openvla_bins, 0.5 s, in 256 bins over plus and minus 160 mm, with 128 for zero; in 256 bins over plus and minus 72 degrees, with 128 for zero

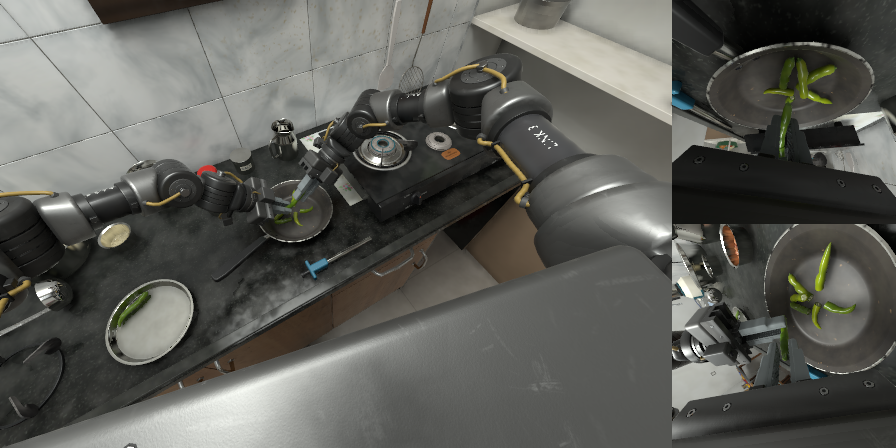R -96 -77 715, -62 71 32, 56 13 82, 14. L -142 -46 736, 58 11 81, -26 -91 31, 11. Base. Head -17 58. Camera 681, 0 -53 -85

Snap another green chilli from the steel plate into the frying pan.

128 128 128 128 128 128 20 128 128 128 128 128 128 20 128 128 128 128 128
